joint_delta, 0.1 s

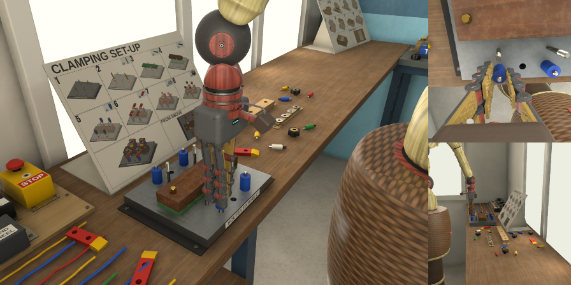R joints -38 -2 43 113 0 25 32, 341 241 72, 1 0 -100, 11 -99 0, 20. Torso joints 263. Base. Camera 7 630 460, 59 -65 -49, -75 -67 -1

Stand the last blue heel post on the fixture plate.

R501504504499500493499490 B500500500
